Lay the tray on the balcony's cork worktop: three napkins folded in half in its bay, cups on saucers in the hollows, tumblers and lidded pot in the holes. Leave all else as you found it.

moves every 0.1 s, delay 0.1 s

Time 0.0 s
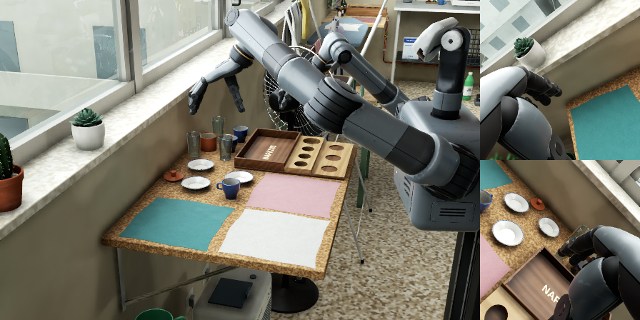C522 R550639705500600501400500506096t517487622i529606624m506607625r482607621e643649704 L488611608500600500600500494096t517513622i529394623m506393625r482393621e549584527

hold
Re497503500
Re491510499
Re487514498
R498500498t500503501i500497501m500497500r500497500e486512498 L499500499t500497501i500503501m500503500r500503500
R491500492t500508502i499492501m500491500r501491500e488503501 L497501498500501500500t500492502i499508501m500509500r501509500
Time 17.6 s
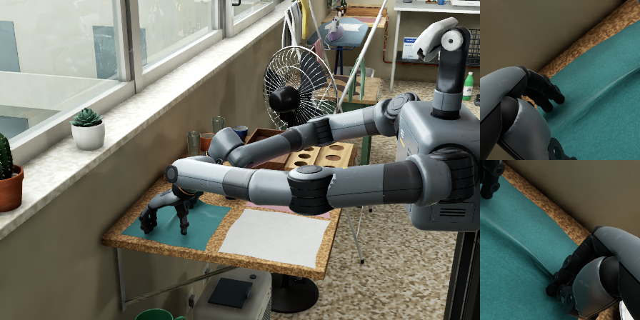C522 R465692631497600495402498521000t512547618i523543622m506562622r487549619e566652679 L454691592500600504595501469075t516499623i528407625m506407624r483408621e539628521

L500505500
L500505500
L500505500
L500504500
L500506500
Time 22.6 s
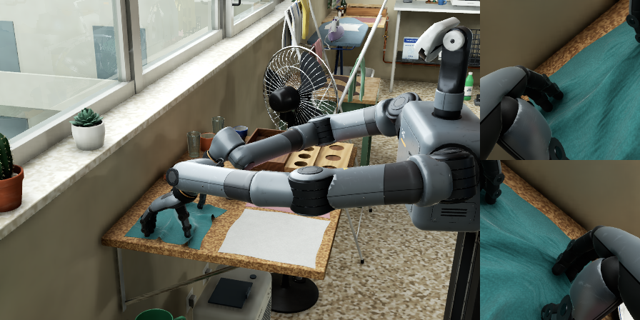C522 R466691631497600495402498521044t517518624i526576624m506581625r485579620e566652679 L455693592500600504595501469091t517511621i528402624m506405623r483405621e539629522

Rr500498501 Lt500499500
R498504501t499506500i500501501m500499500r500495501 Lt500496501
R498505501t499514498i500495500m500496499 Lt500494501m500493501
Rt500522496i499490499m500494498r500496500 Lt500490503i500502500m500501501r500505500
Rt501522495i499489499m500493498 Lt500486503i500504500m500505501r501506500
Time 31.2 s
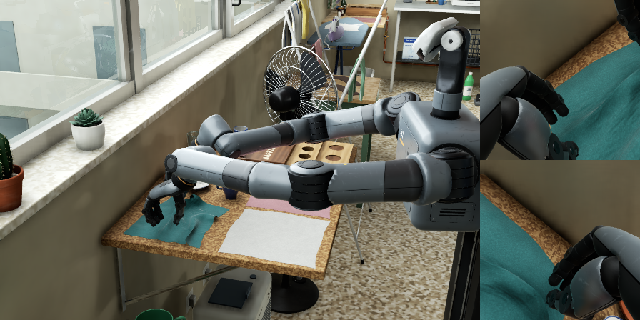C522 R457683633498600497402498520001t517539622i524555624m506558624r486558621e561648675 L454684592500600504595501469033t517478623i526429624m506428624r485428621e539624520

R492500502t499495502i500503501m500501501
R492501501t500501500i500499500m500499500
R493502501t500507498i500497499m500497499
R494505501t500497501i500502501m500501500
R495509501m500501501
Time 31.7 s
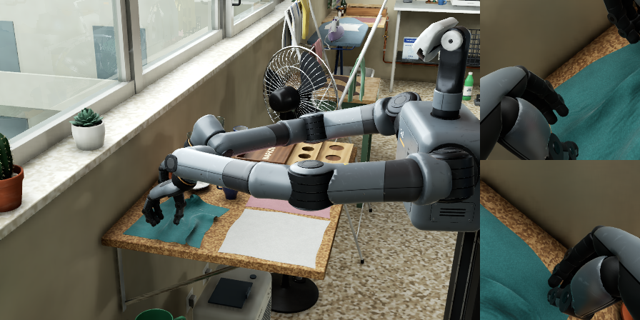C522 R452683634497600497402498521000t517542622i524554624m506555624r486558621e558647671 L454684592500600504595501469033t517478623i526429624m506428624r485428621e539624520

R495510501m500502501
R496510501t500498501e499500498
R498507501
R499504501
R500503500
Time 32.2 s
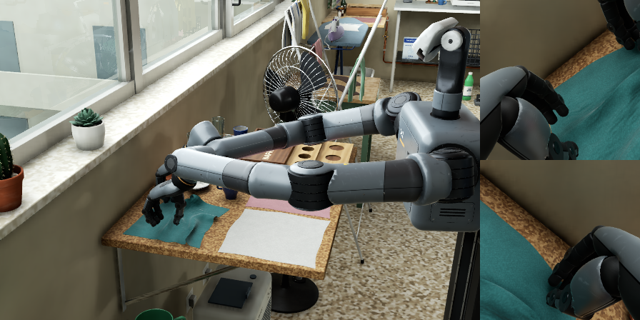C522 R450688634497600497402498520004t517537624i524557625m506557625r486558621e558648669 L454684592500600504595501469033t517478623i526429624m506428624r485428621e539624520

hold
R500500500
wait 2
R500501500
R500502500
R501503500
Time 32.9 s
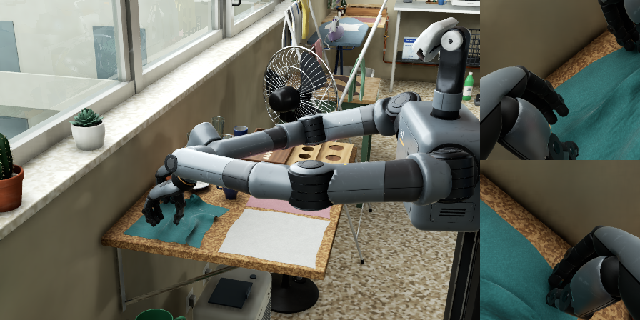C522 R450689634497600497402498521004t517537624i524557625m506557625r486558621e558648669 L454684592500600504595501469033t517478623i526429624m506428624r485428621e539624520

R500503500
R500502500
R500502499
hold
hold
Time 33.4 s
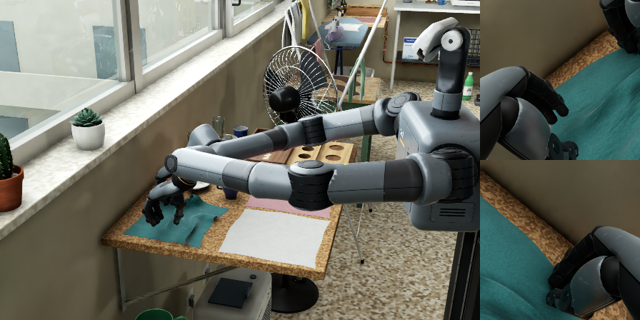C522 R450690634497600497402498521004t517537624i524557625m506557625r486558621e558648669 L454684592500600504595501469033t517478623i526429624m506428624r485428621e539624520

hold
R499501501
R496502501
R494502501
R493502502
R492503503
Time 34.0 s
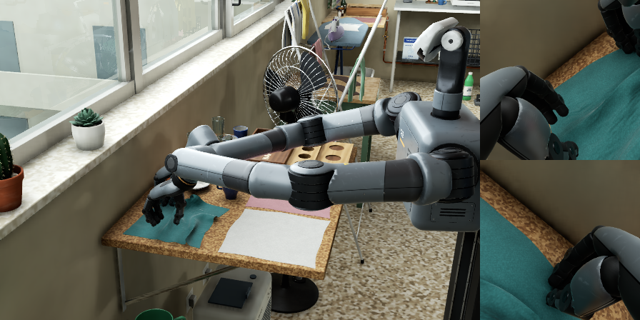C522 R448691635497600497402498520006t517535624i524557625m506557625r486558621e557648667 L455684592500600504595501469033t517478623i526429624m506428624r485428621e539624520

R492503503
R492503503t500503499
R492503503t500504498
R492503503t500506498
R492503503
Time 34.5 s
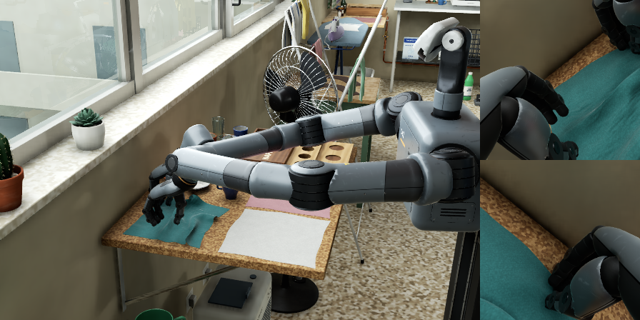C522 R444691636498600497402498520007t517534624i524557625m506557625r486558621e555647663 L455684592500600504595501469033t517478623i526429624m506428624r485428621e539624520

R492503503500501501500t501505499
R492503503t501505499
R493503503t501505499
Rt501505499
hold
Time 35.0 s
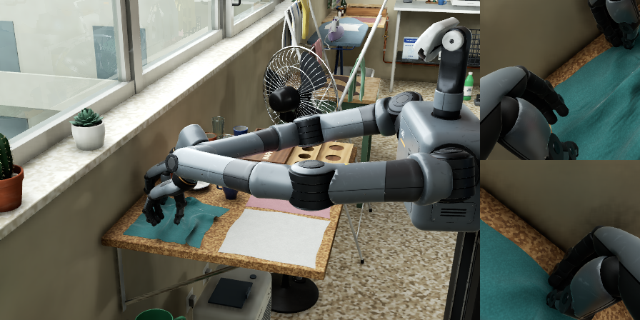C522 R441691636497600497402498521004t517536623i524557625m506557624r486558621e553646660 L455684592500600504595501469033t517478623i526429624m506428624r485428621e539624520

Rt501505499
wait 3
R499502501
R499497501t501497499i501506500m500507500r499506500
R499492501t501489499i501512500m500514500r499511500
R500486500t500484500i501514500m500515500
R502483500t499487501m500509500r499509500
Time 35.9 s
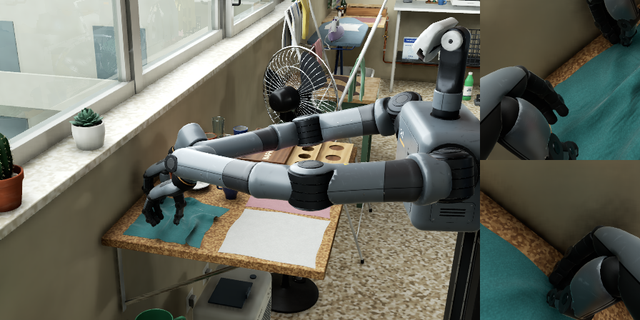C522 R441689637497600497402498521017t518532623i525564625m506566624r486565621e553645661 L454684592501600504595501469033t517478623i526429624m506428624r485428621e539624520

R508485498
R514490497
R520494496
R524495495
R525497495
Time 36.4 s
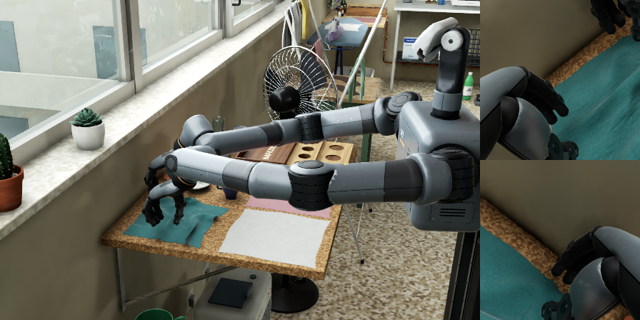C522 R446683636496600497402497521033t517522624i526572625m506572624r485571621e556645667 L454684592501600504595501469033t517478623i526429624m506428624r485428621e539624520

R524498494500499499500
R522500494e510501515
R521501495e510502514
R519502496e509503511
R516502496
